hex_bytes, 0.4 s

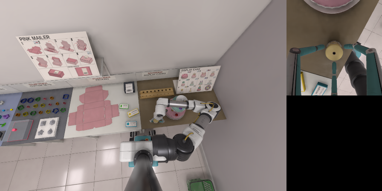R 126 1061 225, 0 100 0, -4 0 -100, 70, tips 0 -41 199, 36 20 199, -36 21 199. Base. Camera 1109, 0 91 42, 100 0 0

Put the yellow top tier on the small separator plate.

801802834800800800995800800800800800800800800800800800800
